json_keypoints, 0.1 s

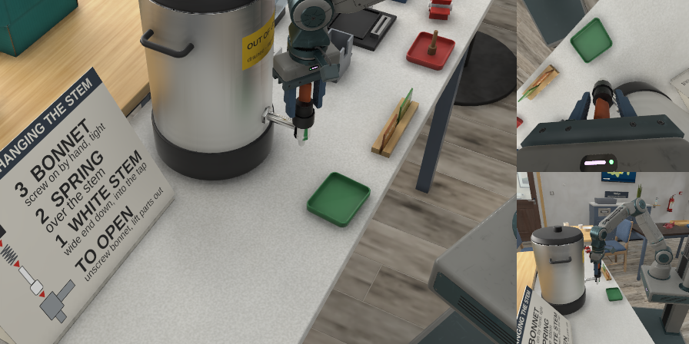R 504 225 183, 0 -1 -100, 24 97 -1, 46. Camera -207 962 1105, 51 -45 -73, -66 -76 1
{"arm": {"points": [504.3, 226.6, 302.9, 496.4, 193.2, 183.2, 512.3, 257.6, 182.6]}}

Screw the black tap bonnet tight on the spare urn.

{"arm": {"points": [504.1, 226.5, 302.8, 501.1, 212.5, 182.9, 507.4, 238.1, 182.7]}}
